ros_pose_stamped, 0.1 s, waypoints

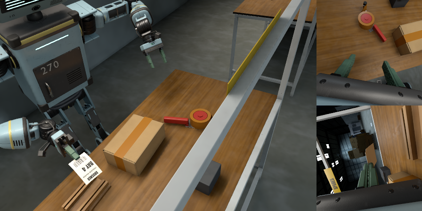R 530 -245 190, 99 1 -15, -15 1 -99, 0. L 401 389 254, 53 -13 -84, -26 -97 -1, 70. Base. Camera 1256 -433 967, -56 51 -65, 73 68 -10
right_pose: {position: {x: 0.5299, y: -0.2447, z: 0.1899}, orientation: {x: -0.539, y: 0.536, z: -0.455, w: 0.465}}
right_gripper: {position: 0.0000}
left_pose: {position: {x: 0.4010, y: 0.3888, z: 0.2544}, orientation: {x: 0.950, y: -0.126, z: 0.282, w: 0.034}}
left_gripper: {position: 0.0700}
base: {forward: 0.0000, left: 0.0000, turn_left: 0.000}

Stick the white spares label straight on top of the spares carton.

right_pose: {position: {x: 0.5314, y: -0.2433, z: 0.1892}, orientation: {x: -0.541, y: 0.537, z: -0.453, w: 0.462}}
left_pose: {position: {x: 0.4031, y: 0.3901, z: 0.2532}, orientation: {x: 0.951, y: -0.127, z: 0.281, w: 0.036}}
base: {forward: -0.0111, left: -0.0094, turn_left: -0.008}
